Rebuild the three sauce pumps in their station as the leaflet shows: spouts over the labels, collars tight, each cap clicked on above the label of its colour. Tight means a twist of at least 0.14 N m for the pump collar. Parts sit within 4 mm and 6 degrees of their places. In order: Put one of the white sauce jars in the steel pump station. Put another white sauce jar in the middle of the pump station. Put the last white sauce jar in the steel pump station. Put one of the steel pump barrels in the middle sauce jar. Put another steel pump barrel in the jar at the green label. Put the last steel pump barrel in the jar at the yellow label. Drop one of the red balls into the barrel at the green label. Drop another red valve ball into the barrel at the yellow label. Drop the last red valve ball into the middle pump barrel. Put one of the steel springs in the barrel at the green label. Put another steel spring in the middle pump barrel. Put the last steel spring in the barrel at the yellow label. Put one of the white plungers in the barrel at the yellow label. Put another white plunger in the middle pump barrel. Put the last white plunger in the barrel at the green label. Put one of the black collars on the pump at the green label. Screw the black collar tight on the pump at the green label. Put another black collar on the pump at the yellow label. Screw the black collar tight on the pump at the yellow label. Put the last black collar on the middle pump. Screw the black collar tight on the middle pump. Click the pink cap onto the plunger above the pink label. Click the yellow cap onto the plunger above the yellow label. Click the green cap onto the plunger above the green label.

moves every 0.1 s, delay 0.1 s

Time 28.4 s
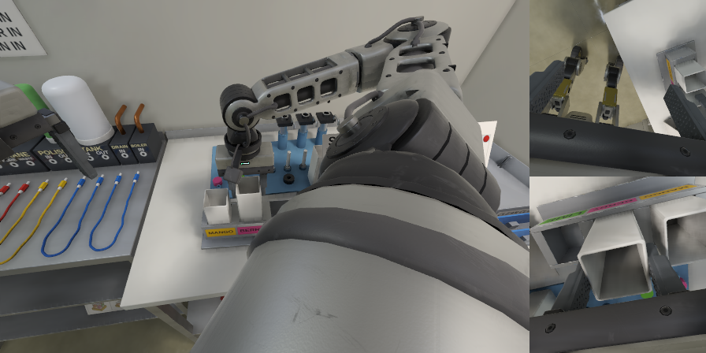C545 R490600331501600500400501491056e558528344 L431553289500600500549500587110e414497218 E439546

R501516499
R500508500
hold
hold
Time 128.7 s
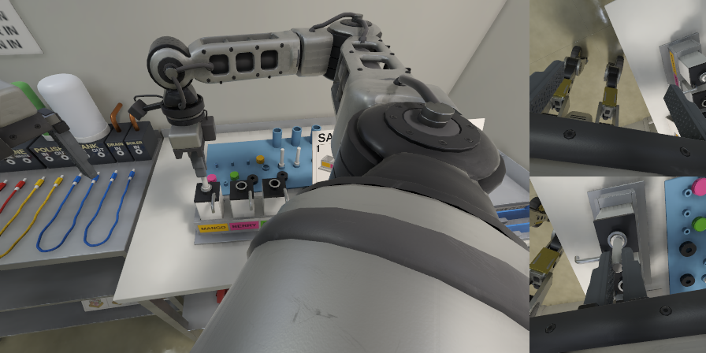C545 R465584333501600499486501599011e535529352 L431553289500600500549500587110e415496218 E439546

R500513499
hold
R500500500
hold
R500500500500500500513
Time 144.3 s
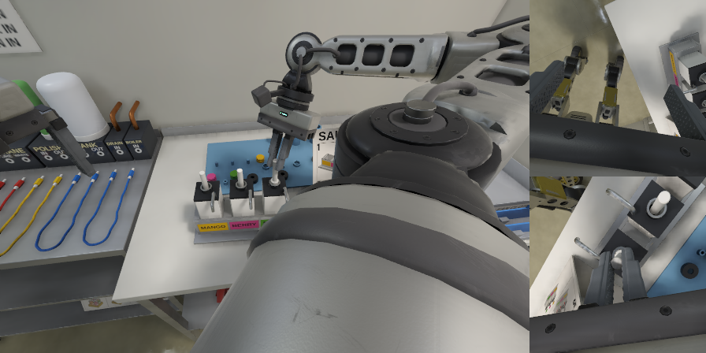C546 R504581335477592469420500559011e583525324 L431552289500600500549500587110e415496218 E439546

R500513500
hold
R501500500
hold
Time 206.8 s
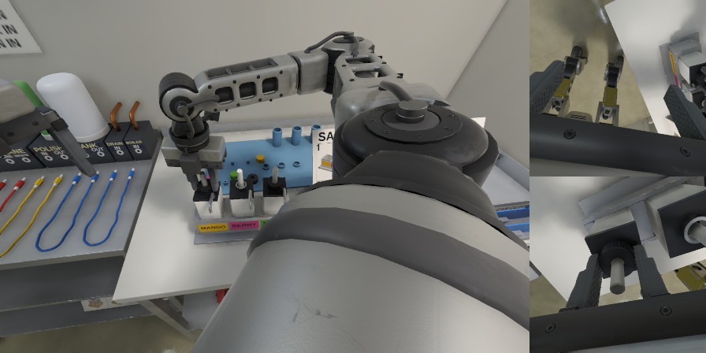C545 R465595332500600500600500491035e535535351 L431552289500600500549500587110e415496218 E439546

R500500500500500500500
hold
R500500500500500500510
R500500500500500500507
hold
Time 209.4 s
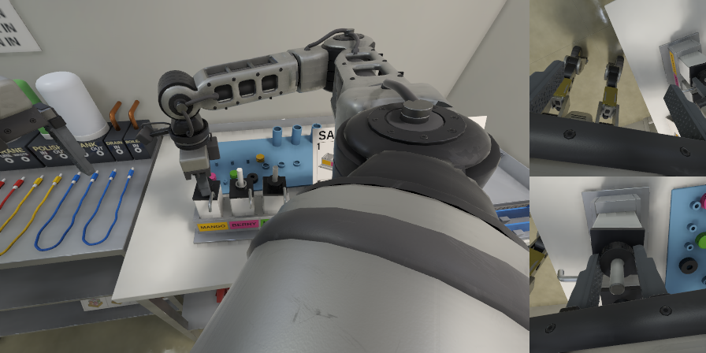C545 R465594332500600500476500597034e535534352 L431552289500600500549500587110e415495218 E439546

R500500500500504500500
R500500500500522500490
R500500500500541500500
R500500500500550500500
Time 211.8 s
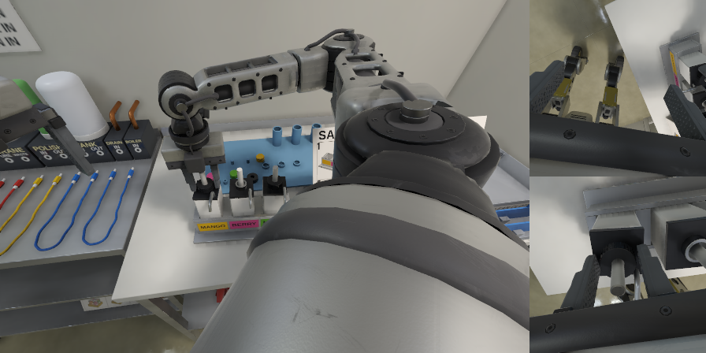C545 R465594332500600500596500528042e535534352 L431551289500600500549500587110e415495218 E439546

R501500500500448500500
R500500500500448500500
R500500500500447500500
R500500500500447500500e500498500
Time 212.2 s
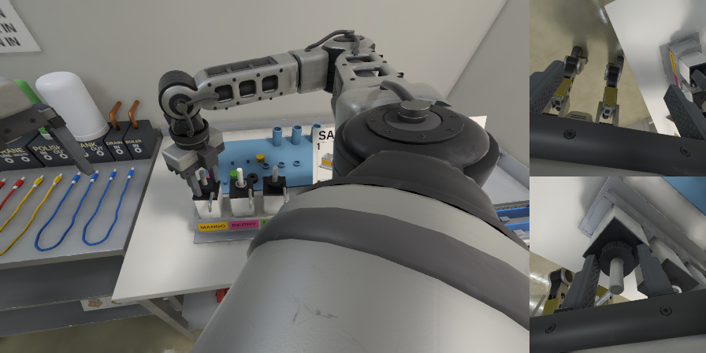C545 R465594332500600500550500587042e535534351 L431551289500600500549500587110e415495218 E439546

R500500500500448500500
R499500500500452501500
R500500500500469500500
R500500500500488500500
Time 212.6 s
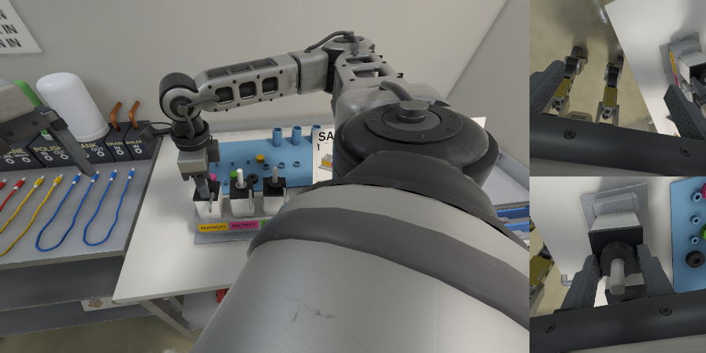C545 R465595332500600500480500598042e535534351 L431552289500600500549500587110e415496218 E439546

hold
R500500500
R500500500500501500485
hold
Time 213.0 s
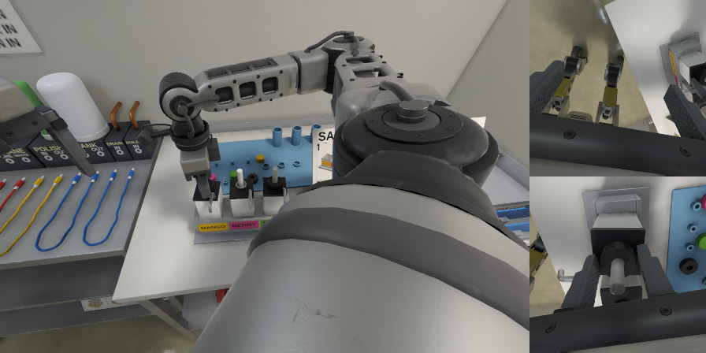C545 R465595332500600500476500597042e535534351 L431552289500600500549500587110e415496218 E439546

R500500500
hold
R500500500500503500500
R500500500500521500500
R500500500500541500490
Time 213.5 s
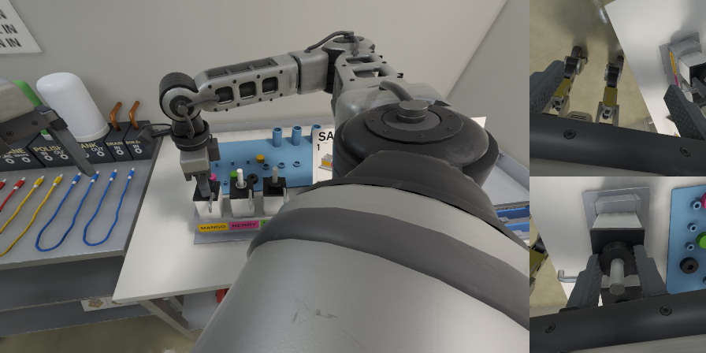C545 R465595332500600500478500597035e535534351 L431552289500600500549500587110e415496218 E439546

R500500500500550500500e499499500
R500500500500552500500
R500500500500553500500
R500500500500553500500
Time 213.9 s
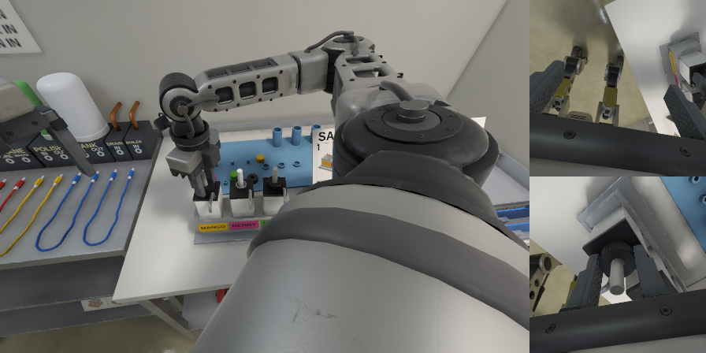C545 R465595332500600500543500590035e535534351 L431552289500600500549500587110e415496218 E439546

R500500500500552500500
R500500500500552500500e499499500
R500500500500552500500
R500500500500549500500
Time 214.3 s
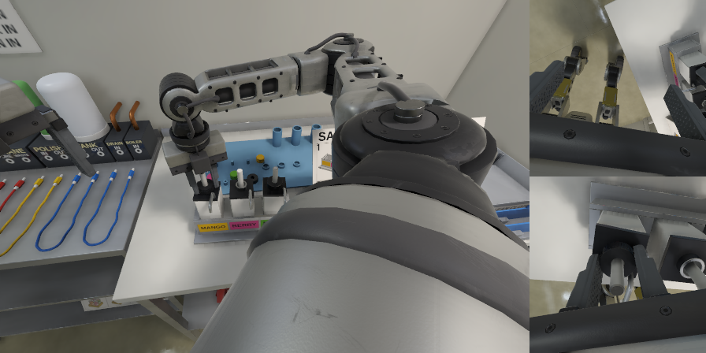C545 R465595332500600500594500535035e535535351 L431552289500600500549500587110e415496218 E439546

R500500500500531500500
hold
R500500500500502500500
hold
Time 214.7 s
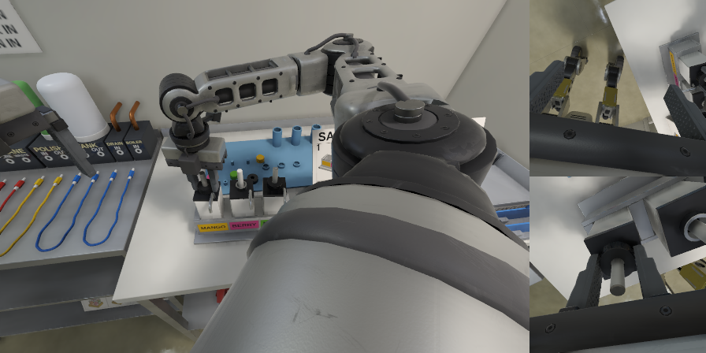C545 R465595332500600500599500489035e535535351 L431552289500600500549500587110e415496218 E439546

hold
R500500500500500500510
R500500500500500500507
hold
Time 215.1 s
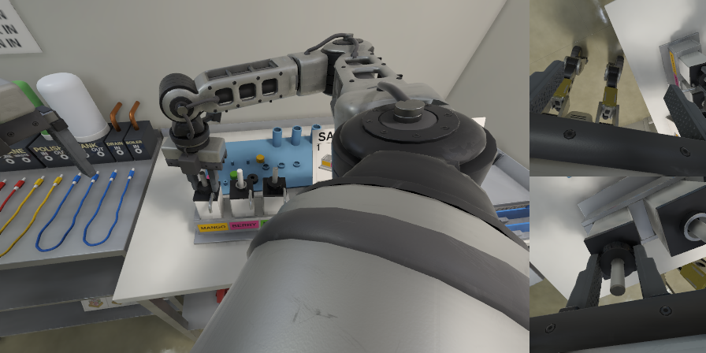C545 R465595332500600500599500489043e535535351 L431552289500600500549500587110e415496218 E439546

hold
R500500500500496500500
R500500500500478500500
R500500500500459500500
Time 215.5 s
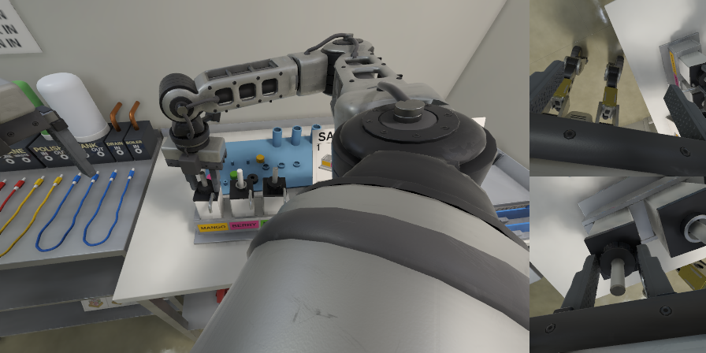C545 R465595332500600500600500491042e535535351 L431552289500600500549500587110e415496218 E439546

R500500500500450500500e499498500
R500500500500448500500
R500500500500448500500
R501500500500448500500
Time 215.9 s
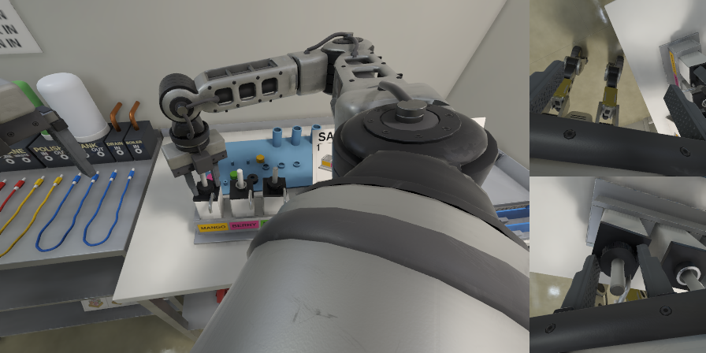C545 R465595332500600500578500562042e535535351 L431552289500600500549500587110e415496218 E439546

R500500500500448500500
R500500500500448500500e499498500
R500500500500448500500
R500499500500451500500
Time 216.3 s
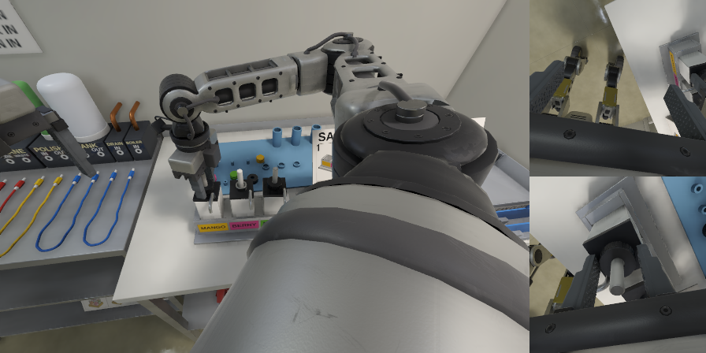C545 R465595332500600500513500599042e535535351 L431553289500600500549500587110e415496218 E439546

R500500500500469500500
R500500500500488500500
hold
hold
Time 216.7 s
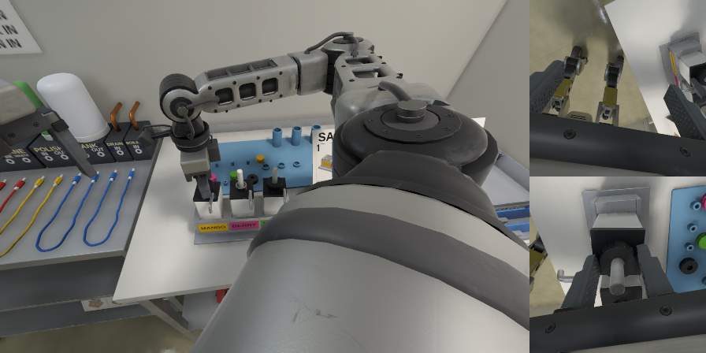C545 R465595332500600500476500597042e535535351 L431553289500600500549500587110e415496218 E439546

R500500500500501500485
hold
hold
hold
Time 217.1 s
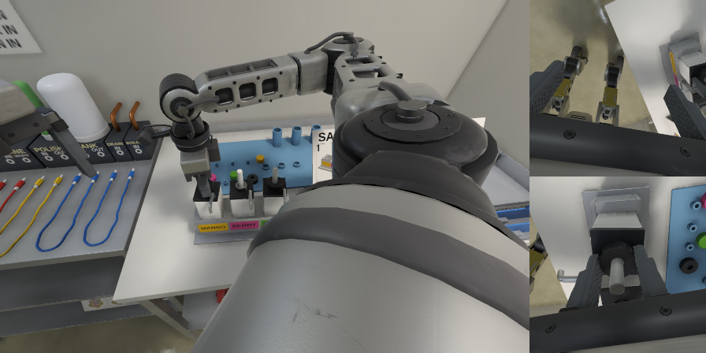C545 R465595332500600500476500597035e535535351 L431553289500600500549500587110e415496218 E439546

R500500500500503500500
R500500500500521500500
R500500500500541500500
R500500500500551500500e499499500
R500500500500552500500
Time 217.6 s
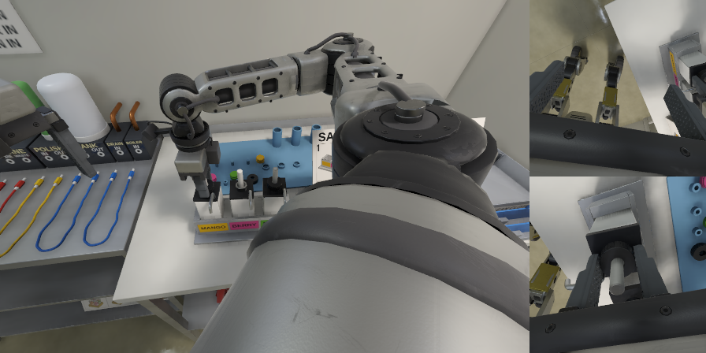C545 R465595332500600500506500600035e535535351 L431553289500600500549500587110e415496218 E439546

R500500500500552500500
R500500500500552500500
R500500500500552500500
R500500500500552500500e499499500
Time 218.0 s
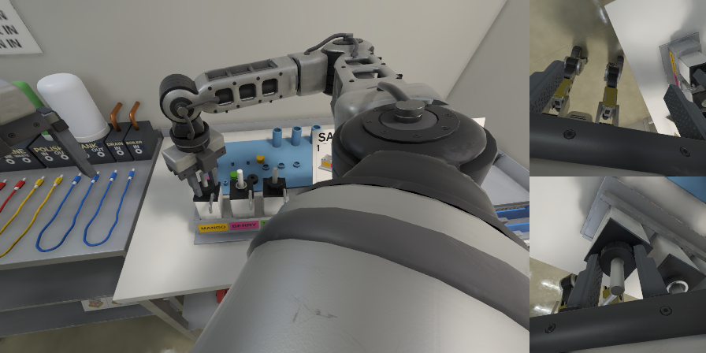C545 R465595332500600500574500568035e535535351 L431553289500600500549500587110e415496218 E439546

R500500500500553500500
R500500500500549500500
R500500500500531500500
R500500500500512500500
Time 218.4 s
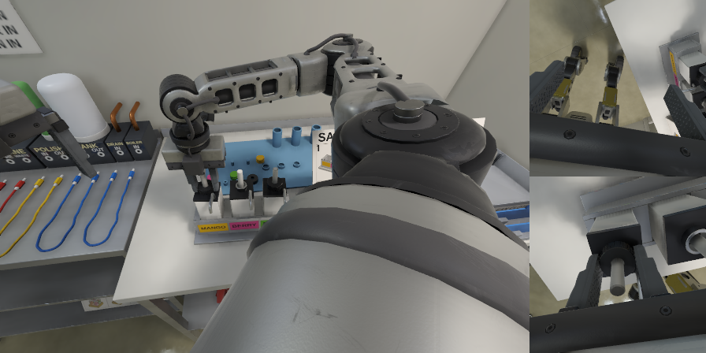C545 R465595332500600500600500499035e535535351 L431553289500600500549500587110e415496218 E439546

hold
hold
R500500500500500500510
R500500500500500500507
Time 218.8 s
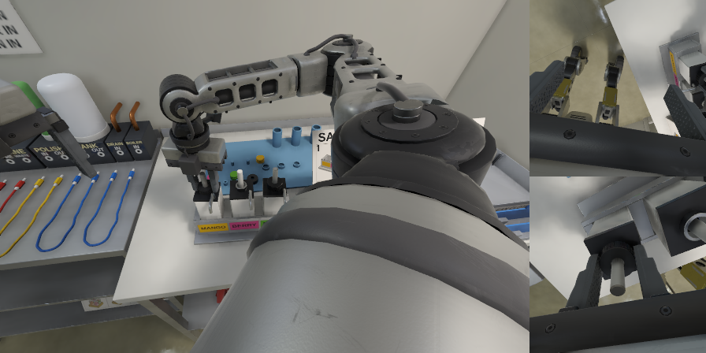C545 R465595332500600500599500488035e535536351 L431553289500600500549500587110e415496218 E439546

R500500500500496500500
R500500500500478500500
R500500500500459500500
R500500500500450500500
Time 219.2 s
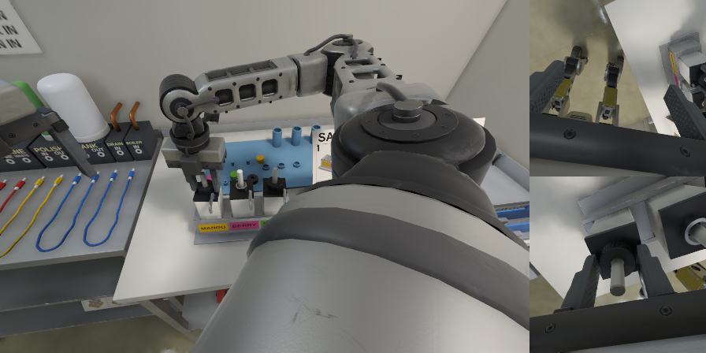C545 R465595332500600500600500501042e535536351 L431553289500600500549500587110e415496218 E439546

R500500500500448500500e501495501
R500500500500448500500
R500500500500448500500
R500500500500448500500
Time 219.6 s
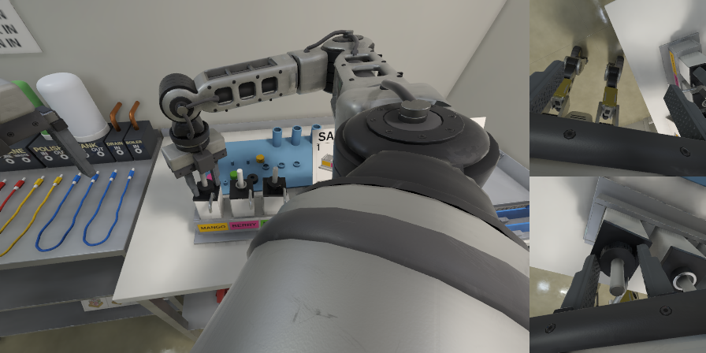C545 R465595332500600500572500569042e534534352 L431552289500600500549500587110e415496218 E439546

R500500500500447500500
R500500500500447500500
R500500500500451500500
R500500500500470500500
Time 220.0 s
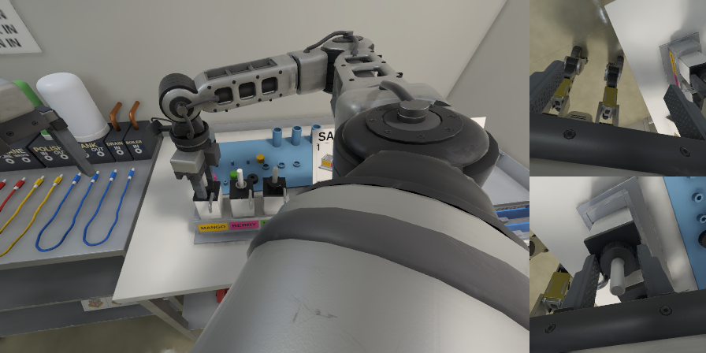C545 R465595332500600500503500600042e534534351 L431552289500600500549500587110e415496218 E439546

R500500500500489500500
hold
hold
R500500500500500500485
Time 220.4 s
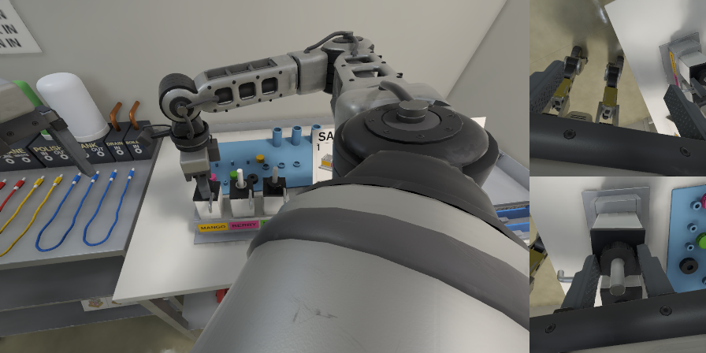C545 R465595332500600500476500597042e535534351 L431552289500600500549500587110e415496218 E439546

hold
hold
hold
R501500500500504500500
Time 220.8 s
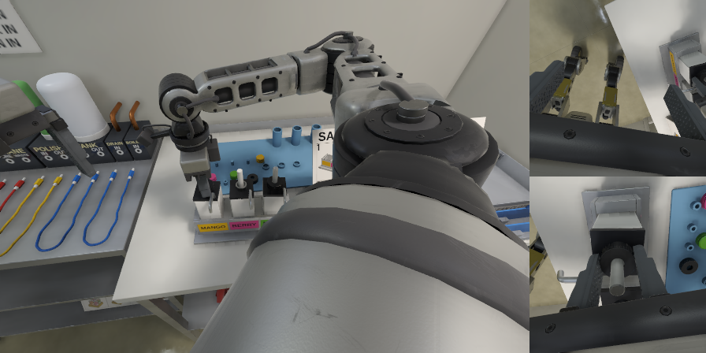C545 R465595332500600500476500597035e534534351 L431552289500600500549500587110e415496218 E439546

R500500500500522500490
R500500500500541500500
R500500500500550500500
R500500500500552500500e502497501
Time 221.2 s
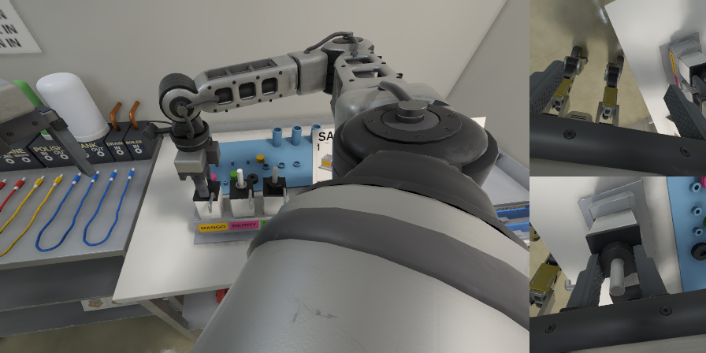C545 R465595332500600500507500600034e535535351 L431552289500600500549500587110e415496218 E439546

R500500500500552500500
R500500500500552500500
R500500500500552500500
R500500500500552500500
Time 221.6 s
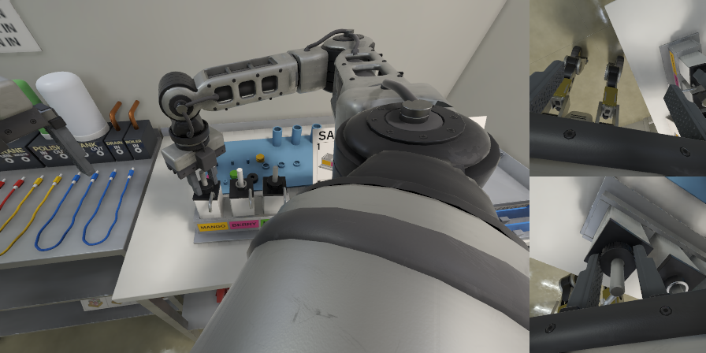C545 R465594332500600500574500568034e535534351 L431552289500600500549500587110e415495218 E439546

R500500500500553500500
R500500500500549500500
R500500500500531500500
hold
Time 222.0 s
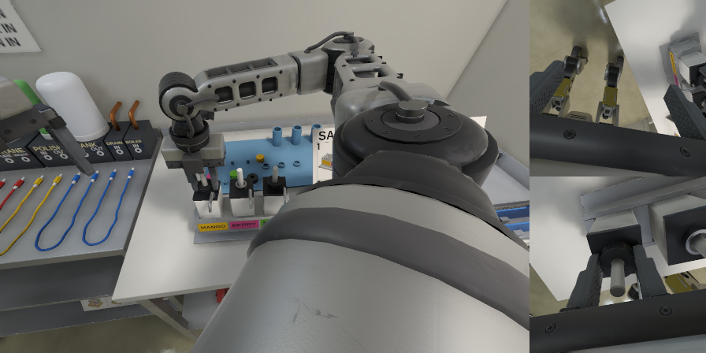C545 R465595332500600500600500499034e535535351 L431552289500600500549500587110e415495218 E439546

R500500500500502500500
hold
hold
R500500500501500500510
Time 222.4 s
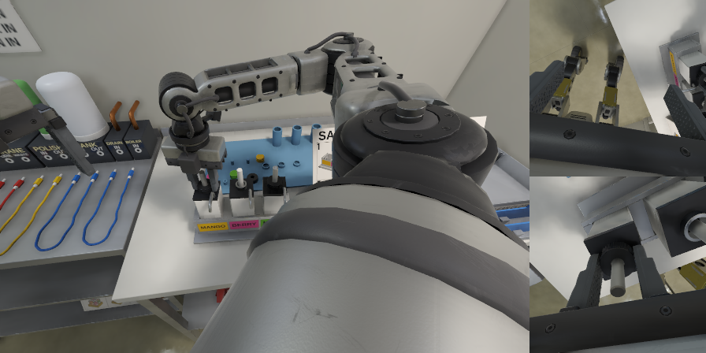C545 R465595332500600500599500489034e535535351 L431552289500600500549500587110e415495218 E439546

R500500500500500500508
R500500500500496500500
R500500500500479500500
R500500500500459500500e500497500
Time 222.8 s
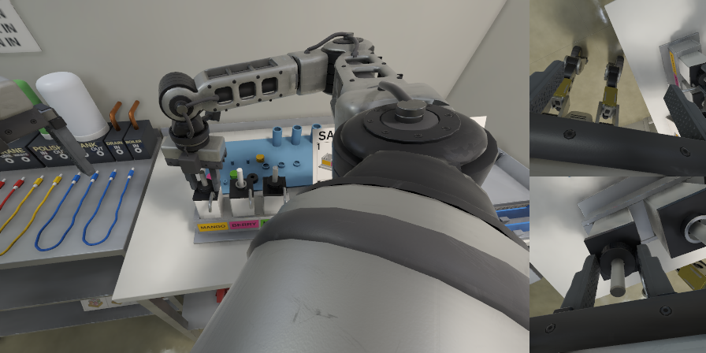C545 R465595332500600500600500494042e535535351 L431552289500600500549500587110e415495218 E439546

R500500499500450500500
R500500500500448500500
R500501500500448500500
R500500500500448500500
